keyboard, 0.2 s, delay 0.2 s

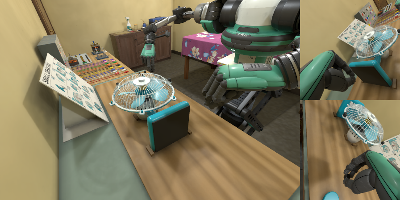R -15 311 768, 0 100 -2, -18 -2 -98, 6, tips 15 35 124, 24 56 126, 6 57 125, -10 42 57, -21 41 52. L 131 211 274, -38 91 16, 84 41 -35, 0, tips 15 -40 124, 17 -52 125, 6 -44 68, -10 -41 60, -21 -40 55. Base. Camera 1246, -5 57 82, 100 9 0

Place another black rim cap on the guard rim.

R> d10 r20 s47 x6 thumb -1 -1 1 index 0 1 0 little 0 1 -1
